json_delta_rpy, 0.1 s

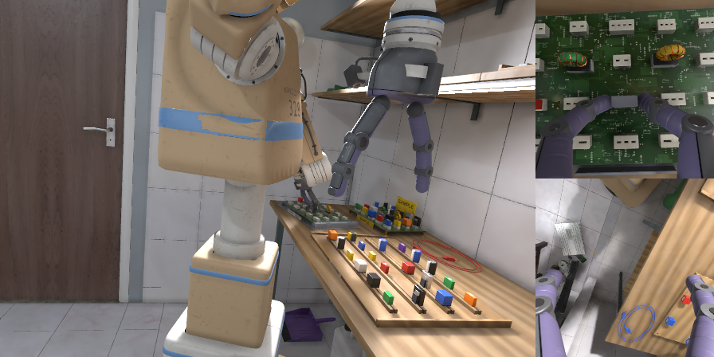R 241 -342 1139, 0 0 -100, 77 64 0, 126, tips 0 -74 146, 0 74 147. L 165 614 845, 43 28 -86, 54 -84 0, 25, tips 0 21 146, 0 -20 146. Base. Camera 158 -745 1204, -14 97 -19, 98 16 11

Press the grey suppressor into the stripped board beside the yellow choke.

{"left": {"grip": 0.23}}
